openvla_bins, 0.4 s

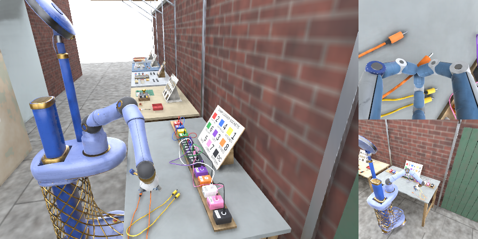R -142 340 1078, -3 54 84, 82 -47 32, 2, tips 0 -10 132, 6 3 129, -8 6 133. Base. Camera 1618, -2 -92 -38

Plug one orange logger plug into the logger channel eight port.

127 127 132 125 128 124 0 128 131 127 125 126 127 131 127 127 128 128 128
